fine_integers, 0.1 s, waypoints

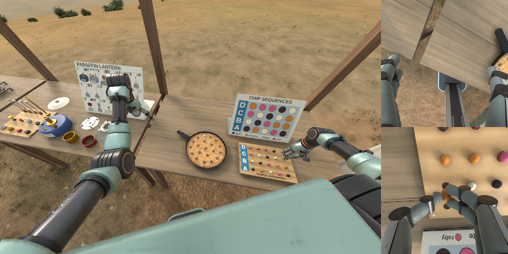R 304 -676 74, 0 0 -100, 41 91 0, 5, tips 0 -12 145, 12 10 146, -12 11 146. L 628 150 267, 0 0 -100, 0 -100 0, 126, tips 0 75 145, 12 -74 147, -12 -74 147. Base. Camera 127 -20 793, 59 -14 -79, -23 -97 0
30359,-67601,7381,6531,30720,30,512,0,-1201,14471,1152,982,14616,-1151,1059,14583,62812,15037,26704,-31401,-15,36,12610,0,7513,14545,1151,-7408,14654,-1151,-7408,14654,0,0,0

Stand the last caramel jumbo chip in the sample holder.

30410,-67593,6412,6447,30717,46,0,0,-386,14142,1151,409,14406,-1151,312,14255,62806,15018,26713,-31411,-15,19,12610,0,7516,14543,1152,-7410,14652,-1152,-7410,14652,17,-9,-4
